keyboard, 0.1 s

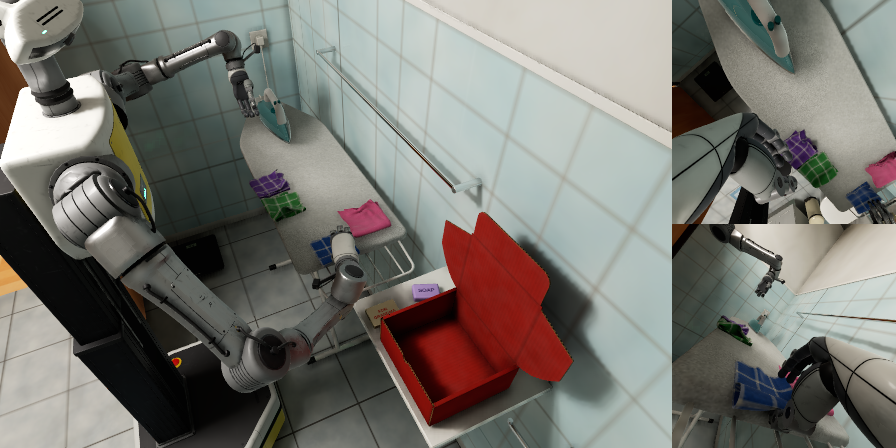R -45 954 865, -5 81 59, -6 -59 81, 48, tips 14 20 134, 25 83 136, 7 85 135, -11 83 132. L -327 738 1343, 36 38 -86, 15 -93 -34, 22, tips 15 -31 134, 25 -69 136, 7 -70 135, -11 -70 131. Base. Camera 999, -4 70 71, 100 6 0

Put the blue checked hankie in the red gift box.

R> r1 q1 x8 thumb 0 2 0 index 0 -1 0 middle 0 -1 0 ring 0 -1 0
